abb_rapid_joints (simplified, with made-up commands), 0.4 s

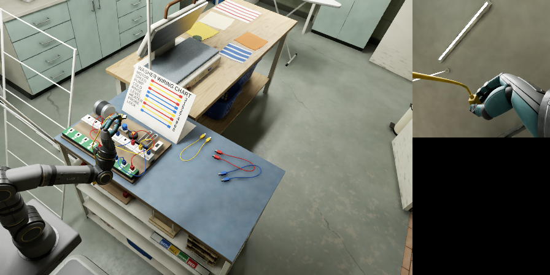R joints 14 -7 -14 126 -20 -92 21, 451 -112 1398, 93 4 36, -36 7 93, 12, tips 14 24 104, 18 49 106, 4 50 105. Torso joints 574. Base. Camera -71 -706 2156, 62 29 -73, 53 -84 12
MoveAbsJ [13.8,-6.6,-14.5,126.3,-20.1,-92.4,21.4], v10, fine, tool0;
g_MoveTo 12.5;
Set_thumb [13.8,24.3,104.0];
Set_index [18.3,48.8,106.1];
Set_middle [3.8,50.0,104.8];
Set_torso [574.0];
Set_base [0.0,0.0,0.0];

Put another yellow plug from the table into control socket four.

MoveAbsJ [3.0,-10.3,-5.2,135.6,7.3,-93.4,16.7], v150, fine, tool0;
g_MoveTo 0.0;
Set_thumb [13.8,36.3,101.0];
Set_index [17.4,39.6,102.9];
Set_middle [3.8,46.8,103.5];
